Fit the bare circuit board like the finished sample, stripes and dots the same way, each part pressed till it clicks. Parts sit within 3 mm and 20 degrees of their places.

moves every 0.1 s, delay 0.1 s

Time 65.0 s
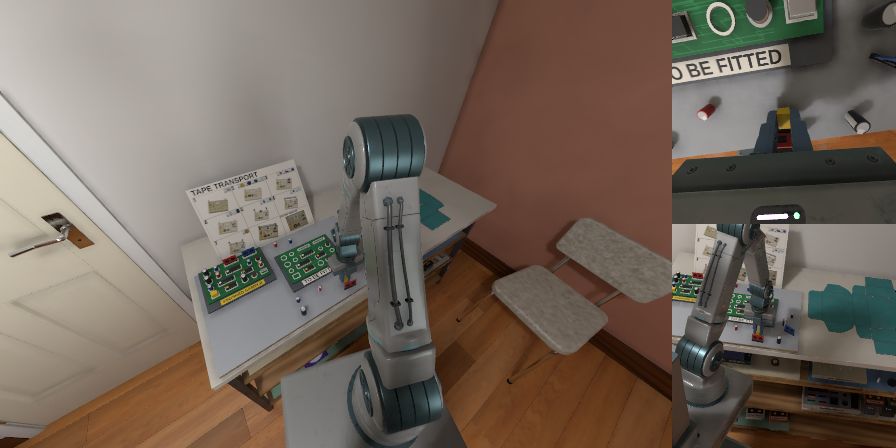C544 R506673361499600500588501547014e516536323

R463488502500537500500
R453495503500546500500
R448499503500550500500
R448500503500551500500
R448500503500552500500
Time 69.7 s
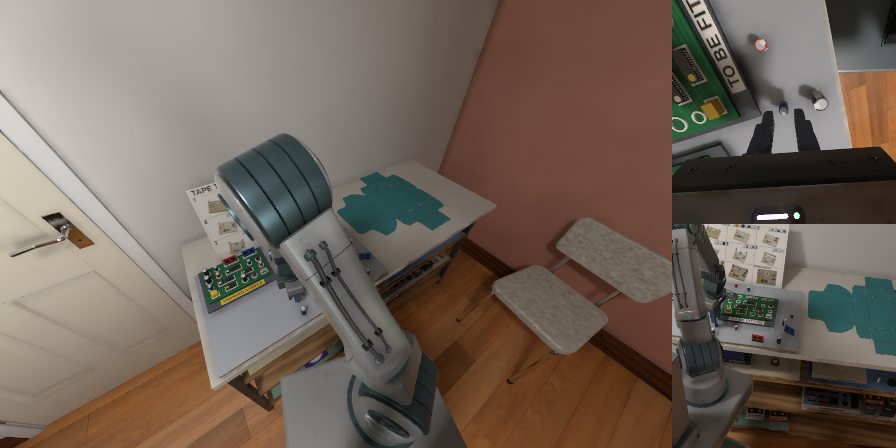C544 R468670341500600500532500405024e484535299

R501515501
R500509500
R500506500499500500476
hold
R500501500500500500500
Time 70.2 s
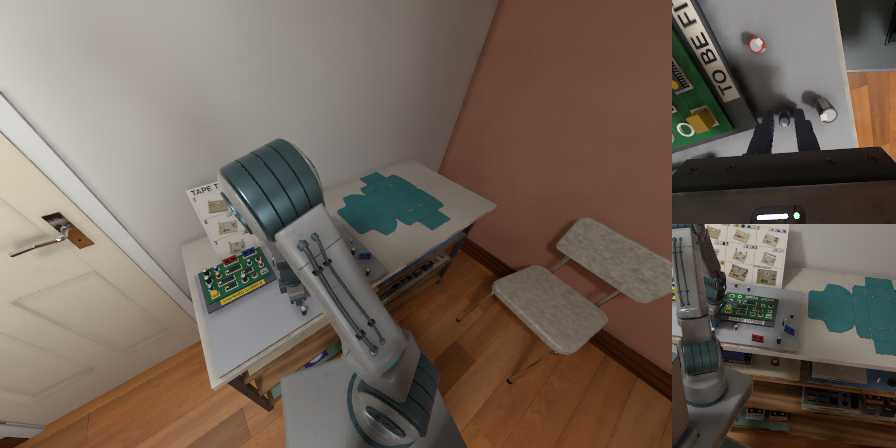C544 R468676341500600499532499405011e481539305

hold
R500498500
R500490500
R500481500500499500500
R499472503500493500500
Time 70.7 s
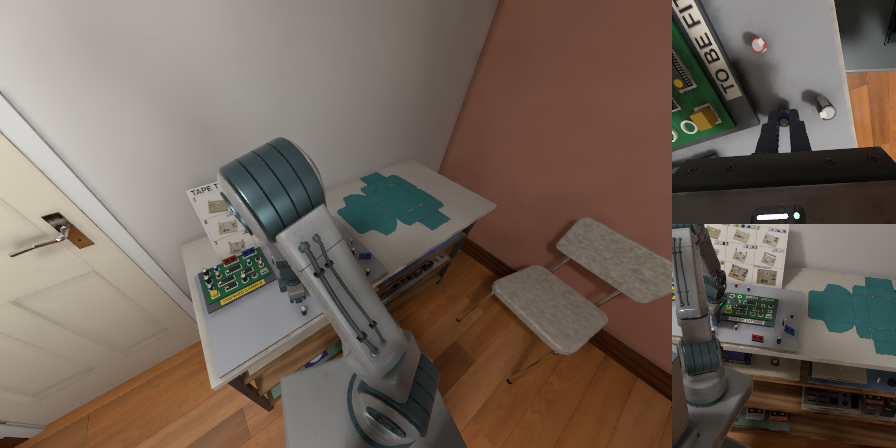C544 R468674341500600500532500405011e482538304

R498468508500485500500
R496475515500473500500
R493487521500463500500
R491497526500455500500
R491500527500451500500
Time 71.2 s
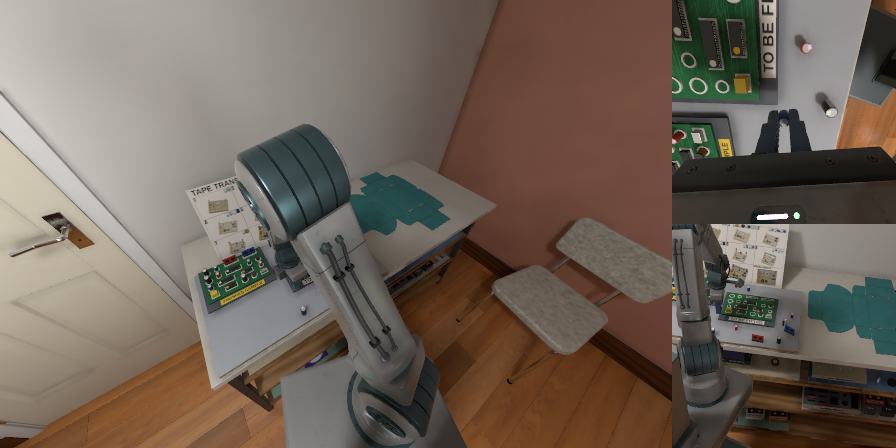C544 R465662349499600499570500429011e489533300

R491500527500450500500
R490500527500451500500e501509521
R490500527501451500500
R491502526501453500500
R494508521500461500500
